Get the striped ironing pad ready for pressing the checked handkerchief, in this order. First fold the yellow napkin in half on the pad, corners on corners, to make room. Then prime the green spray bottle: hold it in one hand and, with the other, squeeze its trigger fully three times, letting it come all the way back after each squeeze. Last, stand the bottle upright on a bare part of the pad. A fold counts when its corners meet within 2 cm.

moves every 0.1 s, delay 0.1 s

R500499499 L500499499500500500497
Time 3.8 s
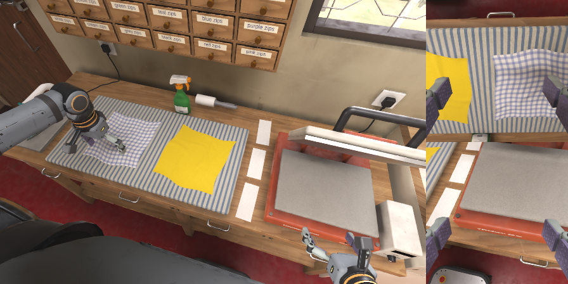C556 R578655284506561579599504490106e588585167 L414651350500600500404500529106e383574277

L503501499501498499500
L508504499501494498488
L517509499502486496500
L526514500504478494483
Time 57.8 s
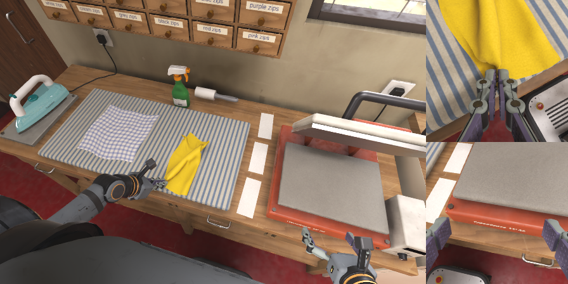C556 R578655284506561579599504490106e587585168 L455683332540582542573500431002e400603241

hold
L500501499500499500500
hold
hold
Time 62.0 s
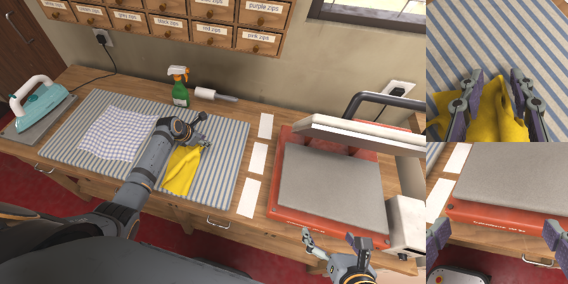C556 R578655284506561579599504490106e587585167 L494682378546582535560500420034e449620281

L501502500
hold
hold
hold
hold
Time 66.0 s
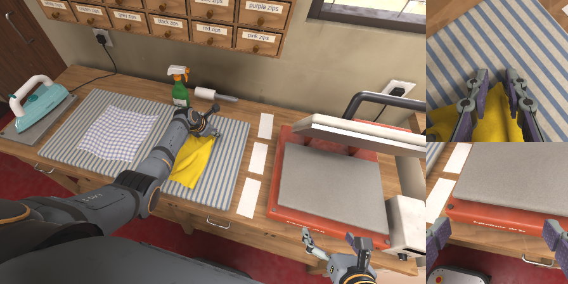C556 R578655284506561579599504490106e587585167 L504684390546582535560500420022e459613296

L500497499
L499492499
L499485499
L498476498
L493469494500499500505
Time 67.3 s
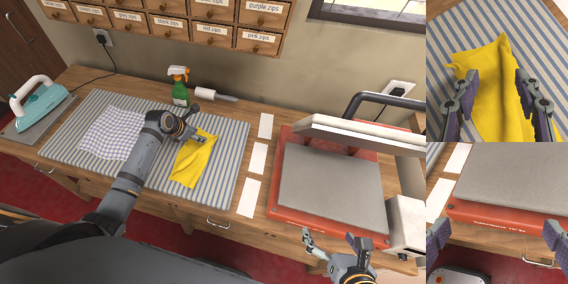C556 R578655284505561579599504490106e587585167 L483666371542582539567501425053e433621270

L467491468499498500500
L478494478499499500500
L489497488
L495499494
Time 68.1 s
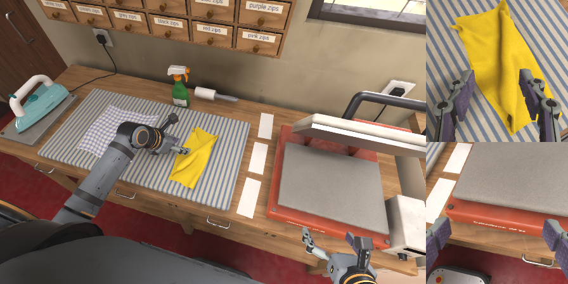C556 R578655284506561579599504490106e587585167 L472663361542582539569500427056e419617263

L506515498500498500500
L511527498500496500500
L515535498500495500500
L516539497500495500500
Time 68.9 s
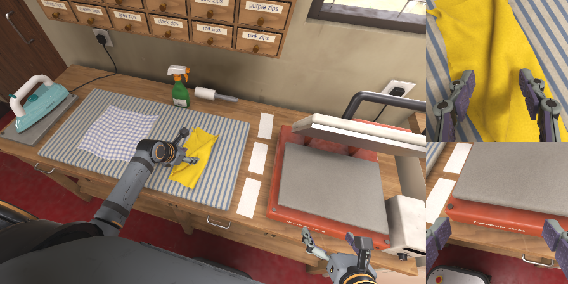C556 R578655284506561579599504490106e587585167 L479682361539582542573500432056e434623260

L503514503
hold
hold
hold
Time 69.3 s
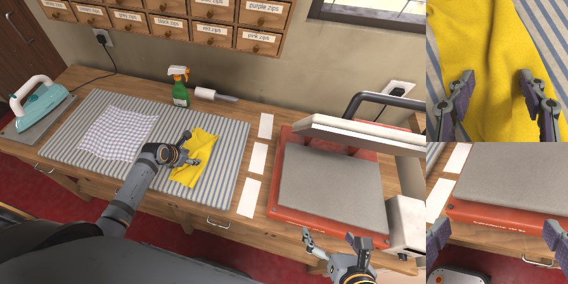C556 R578655284506561579599504490106e587585167 L480686362539582543573500432056e436623261

L500501499
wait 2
L500501499499500500504
L501502498499500500508
L502502498
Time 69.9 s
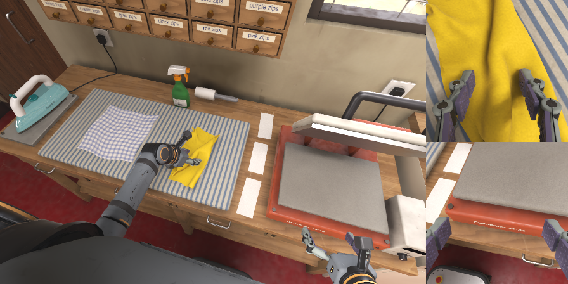C556 R578655284506561579599504490106e587585168 L480686362539582542573500432057e437623261

L502502497500500500512
L502502497
L502501497500500500503
hold
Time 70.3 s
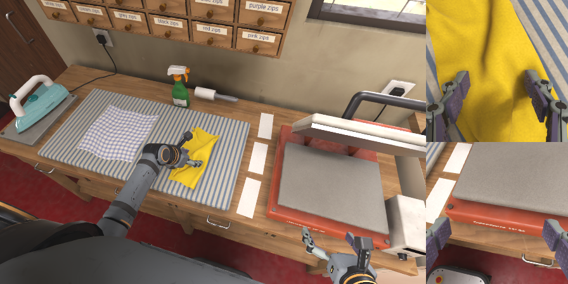C556 R578655284506561579599504490106e587585167 L481686361539582542573500432072e437624260

L502501498500500500504
L503502498
L503501498
L502501498
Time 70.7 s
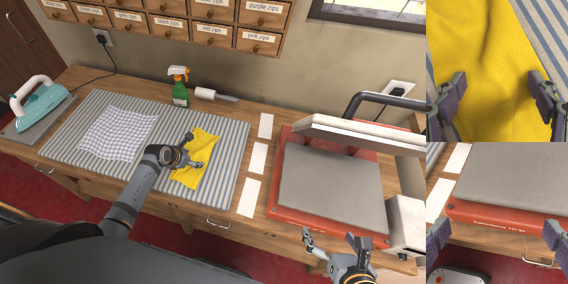C556 R578655284506561579599504490106e587585168 L482687361539582543573500432076e438624260

L501500498
L500496499
L500489500499500500497
L499478503
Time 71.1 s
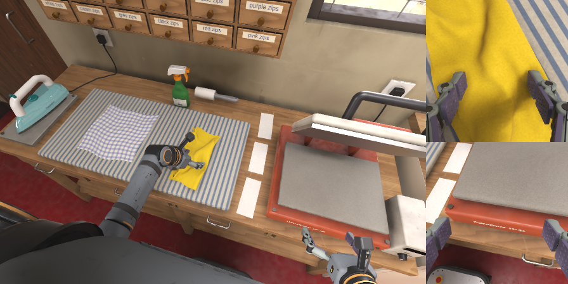C556 R578655284506561579599504490106e587585167 L482686360539582542573500432076e438624260

L497468508500502500488
L492466522500506500500
L488469537500510500480
L484476552500514500500
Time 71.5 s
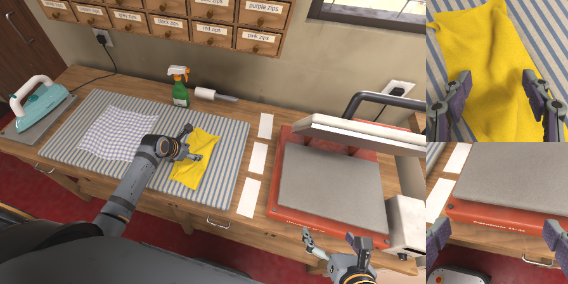C556 R578655284506561579599504490106e587585168 L481676367541582540570500428059e435622266

L481480562500516500480
L480482566500517500500
L481483563501516500489
L484485550501513500500
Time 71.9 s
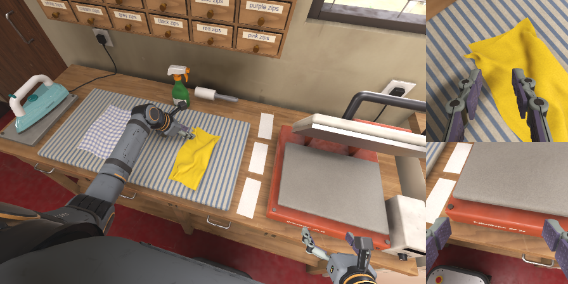C556 R578655284506561579599504490106e587585167 L475670387548582531555500417034e435615289

L488488535501509500500
L494492519501505500500
hold
L499498501
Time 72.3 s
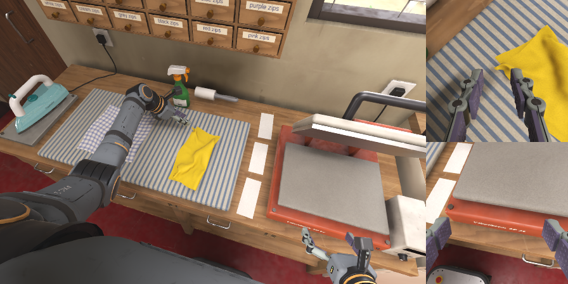C556 R578655284506561579599504490106e587585167 L472668397551582527548500412035e437608301

L499499499500500500500
L500499499
hold
hold
L501503501500497500497
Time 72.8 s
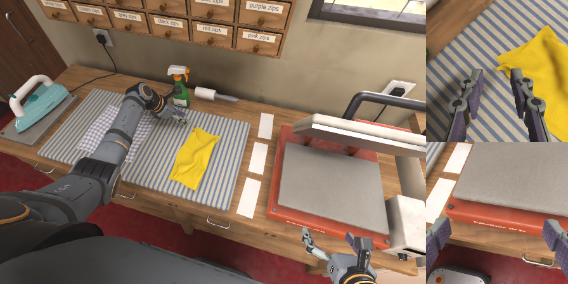C556 R578655284506561579599504490106e587585167 L472668397551582527548500412035e437608301

L502508504501492499494
L503515507501486499500
L505520510502481498497
L505523511502479498500
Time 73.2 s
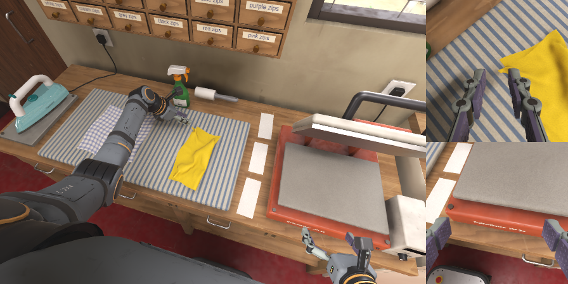C556 R578655284506561579599504490106e587585167 L473672399548581534558500419026e439609300

L506524512502478498500
L505523510502481499500
L504521508502486499500
L502519504
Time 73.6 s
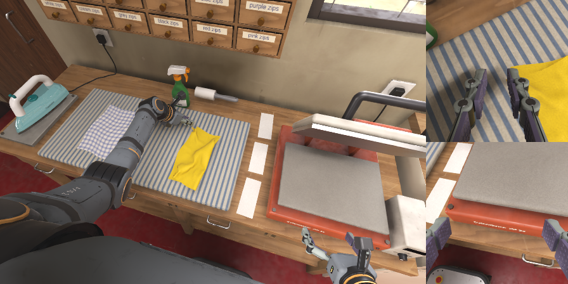C556 R578655284506561579599504490106e587585167 L475680403541579545575500433026e444610300

L501516502501496500497
L501513501
L500509500
L500505500
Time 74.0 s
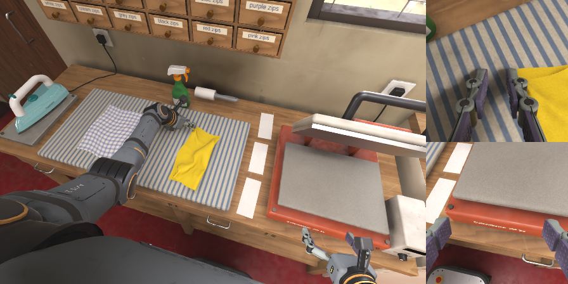C556 R578655284506561579599504490106e587585167 L475685404539579547577500436023e446609302

hold
L499501499
hold
hold
hold
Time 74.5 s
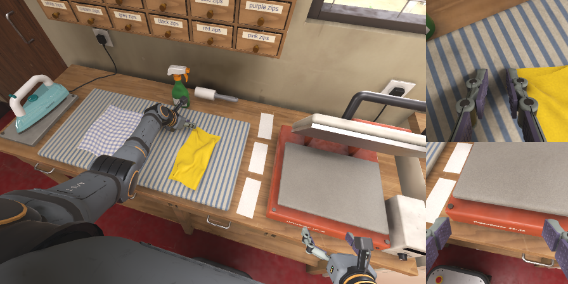C556 R578655284506561579599504490106e587585167 L475685404539579547577500436023e447608303

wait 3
L500501499
L501501501
L504501502
L506501504
L507501505
L507501505
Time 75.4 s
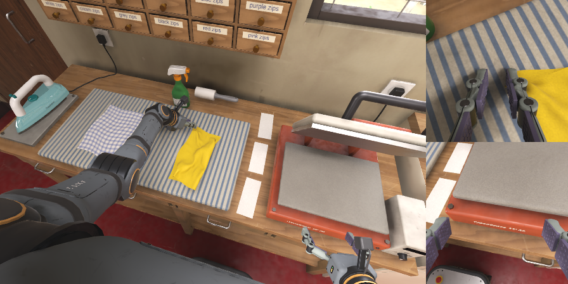C556 R578655284506561579599504490106e587585167 L476685405539579547577500436023e448607305

L505499503
L503490501
L499480498
L490470489
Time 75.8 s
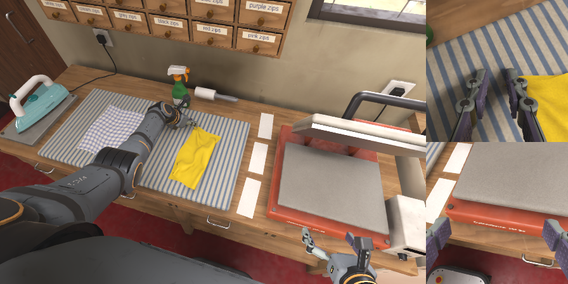C556 R578655284506561579599504490106e587585167 L478684406539579547577500436023e448607304

L482465479
L479468473
L480475474
L487485482
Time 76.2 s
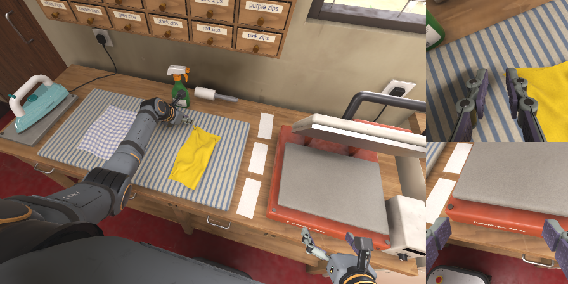C556 R578655284506561579599504490106e587585167 L473674400538579548577501436023e439614293

hold
L498497497
hold
hold
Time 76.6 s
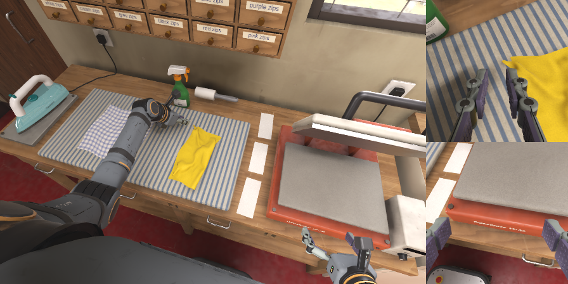C556 R578655284506561579599504490106e587585167 L470671397539579547577500436023e437615290

hold
hold
hold
L500499499
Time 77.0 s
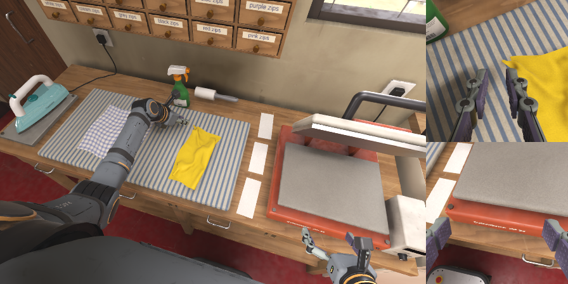C556 R578655284506561579599504490106e587585167 L470671397539579547577500436023e437615290

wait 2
L497498489500502500503
L494498478500504500500
L488497459499507501500
L484496443499510501505
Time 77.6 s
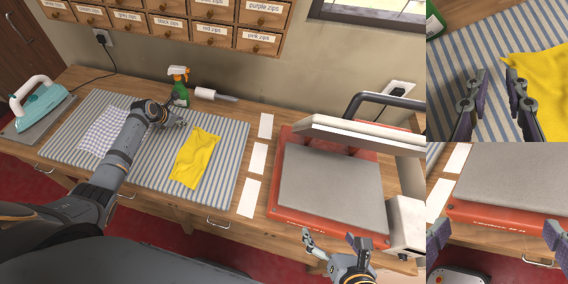C556 R578655284506561579599504490106e587585167 L469671393540579546575500434025e432616285

L481496429498513501500
L479496421498514501500
L479496419498515501500
L479497420498514501500
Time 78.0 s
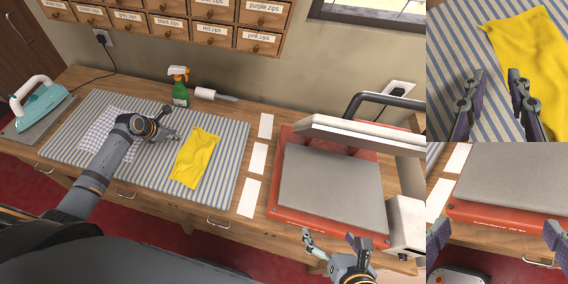C556 R578655284506561579599504490106e587585167 L463670371544581540566501425028e414614268

L481499426498512501500
L483501434498509500500
L487502449
L491502464
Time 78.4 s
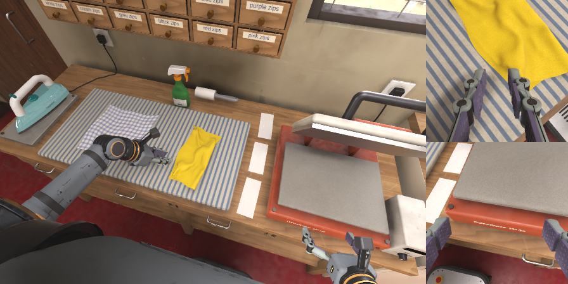C556 R578655284506561579599504490106e588585168 L456670348547582533556501417028e395600257

L496501480
hold
hold
hold
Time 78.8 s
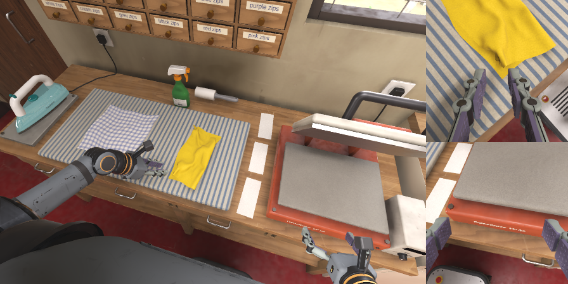C556 R578655284506561579599504490106e588585168 L455670341548582532555500417028e392596255

hold
hold
L504505501500497500500
L510512503500493500500
L517520505500488500500
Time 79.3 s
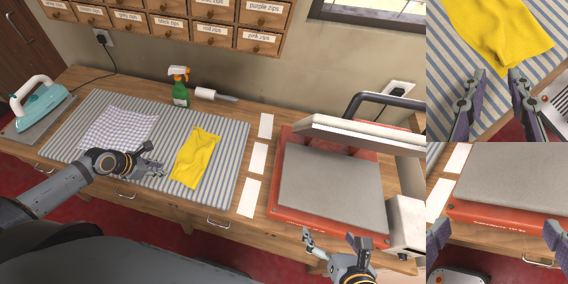C556 R578655284506561579599504490106e588585167 L455671341548582532556500417028e394599254

L521525506500486500500
L520525507500488501500
L516524507
L511518507
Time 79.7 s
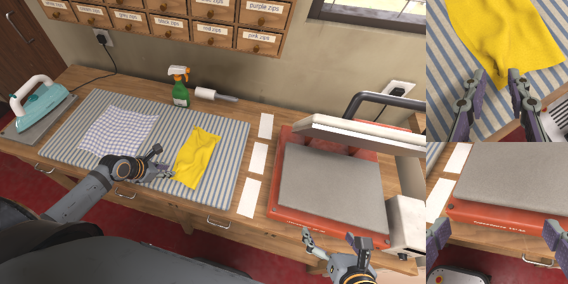C556 R578655284506561579599504490106e587585168 L461679343543582538567500426028e409612249

L507514505
L503508502
hold
hold
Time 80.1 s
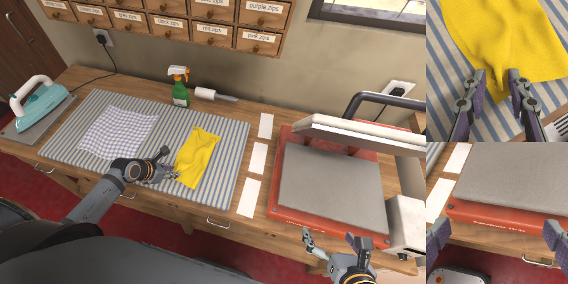C556 R578655284506561579599504490106e587585167 L464684345542582539568500427028e414615249

hold
L500499500500500500472
hold
hold
L500500499
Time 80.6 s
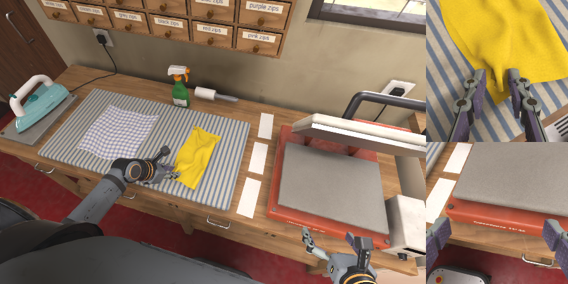C556 R578655284506561579599504490106e587585167 L464684345542582539568500427023e414615249

hold
hold
hold
hold
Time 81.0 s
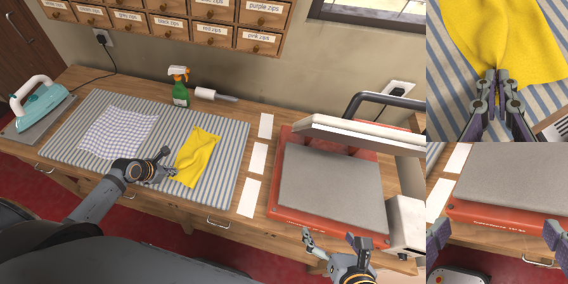C556 R578655284506561579599504490106e587585167 L464684345542582539568500427002e414615249

hold
L498498498
L495497496
L491497494
L489498493
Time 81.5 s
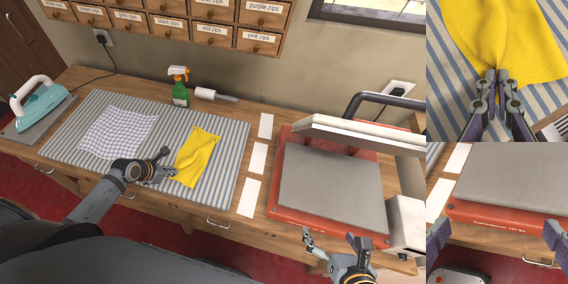C556 R578655284506561579599504490106e587585167 L463684344541582539568500427002e412614249

L489500493
L491502494
L494502496
hold
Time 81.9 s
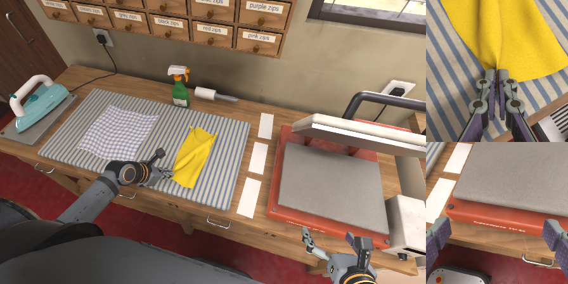C556 R578655284506561579599504490106e587585167 L460684342542582539568500427002e409611248

hold
hold
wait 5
L501500500500495500500
L501500500500490500500
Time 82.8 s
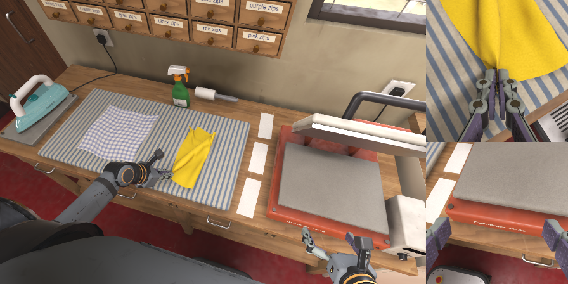C556 R578655284506561579599504490106e587585167 L459684342541582539569500428002e409611248

L500500499500486500500
L500501499500484500500
L500502499501488500500
L500504500
